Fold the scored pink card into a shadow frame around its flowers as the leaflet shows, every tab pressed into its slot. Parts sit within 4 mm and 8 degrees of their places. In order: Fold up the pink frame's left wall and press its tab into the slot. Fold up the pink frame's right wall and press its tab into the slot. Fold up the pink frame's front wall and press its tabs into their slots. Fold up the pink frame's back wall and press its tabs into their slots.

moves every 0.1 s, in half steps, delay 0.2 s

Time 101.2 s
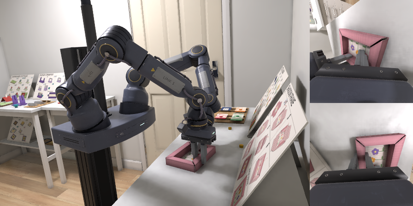C513 R529603441500600500420500560021e468495437 L527604459456569443542572554000e553516554

R495504503500500500508
R497518503
R501522498
R505520495503500503510
R505512495500500502506
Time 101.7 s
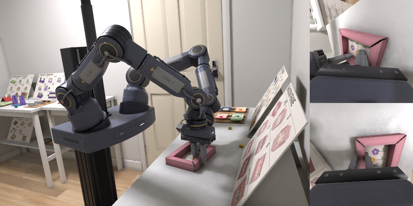C513 R529603441501600499421502561021e468495437 L527604459456569443543572554000e554516554

R500502500
hold
hold
hold
R502502500
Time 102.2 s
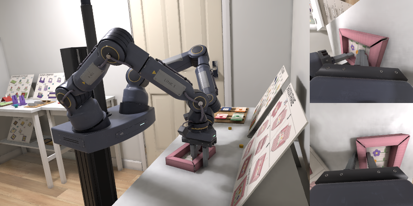C513 R529605441499600500421499561028e469497436 L527604459456569443542572554000e553516554

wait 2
R502470500 L499498502
R501438498500500498505 L499466504507500496510
R491412496 L504428509512500489508e470414495
R476406494500500500531 L511406520518500483540e451384494
R452418481 L528412536524498481540e444386500
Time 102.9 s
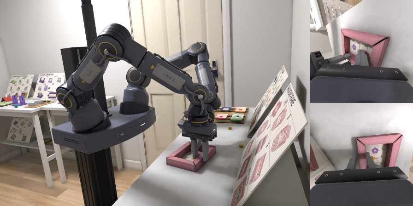C513 R529595440500600500421500561028e465491437 L528597459458573446544569557000e551507554

R432436470500500500540 L544426553526500481540e447408511
R421446464500500500528 L557436562524500481540e453426518
R421452466500500500539 L557442562524500481540e457438517
R438464474 L541458547524500481540
R461478483 L526476530523500484540
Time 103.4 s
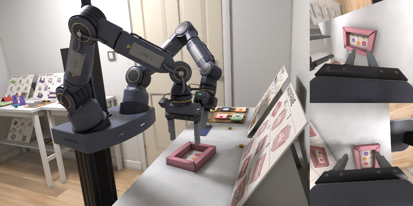C513 R513577433500600500421500561098e446477436 L539578472472588463554547570046e537483557

R482492492 L512490514516500490540
L503496505507500494540
R499500502 L499500502501500498540
L499500502500500500537
hold
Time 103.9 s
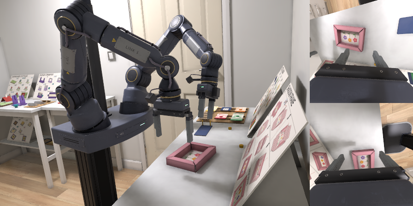C513 R508575430500600500421500561109e441474436 L543574476480594473557534575086e532478555

hold
hold
hold
hold
hold
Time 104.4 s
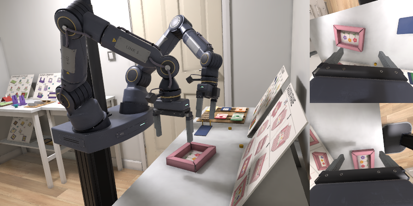C513 R508575430500600500421500561109e441474436 L543574476480594473557534575110e532478555

L498500500
hold
hold
hold
hold
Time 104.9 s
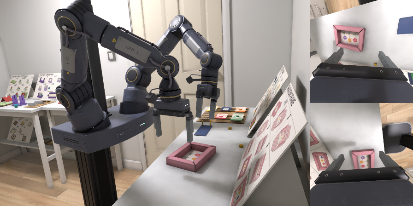C513 R508575430500600500421500561109e441474436 L543575476480594473557534575110e532478555

hold
hold
hold
hold
hold
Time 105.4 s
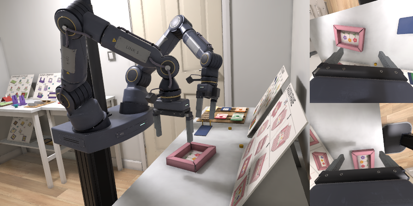C513 R508575430500600500421500561109e441474436 L543575476480594473557534575110e532478555

done
